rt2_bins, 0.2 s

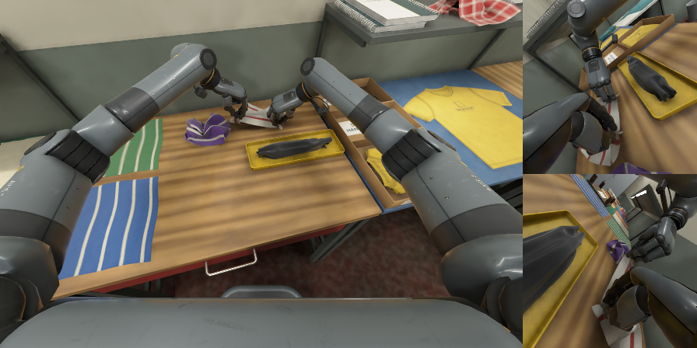R 715 -67 804, 25 10 -96, -9 99 8, 0, tips 17 42 121, 25 59 124, 6 57 123, -14 43 57. L 683 84 860, 1 0 -100, -36 93 0, 0, tips 16 -45 121, 24 -58 124, 6 -51 121, -14 -43 57. Base. Head 0 55. Camera 123 0 1305, 57 0 -82, 0 -100 0

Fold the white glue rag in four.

0 127 127 144 122 130 134 254 127 122 131 129 131 129 128 131 130 128 128 128 127 128 134 128 128 128 255 128 128 128 128 128 128 128 128 128 128 128 128 128 128 128 128 128
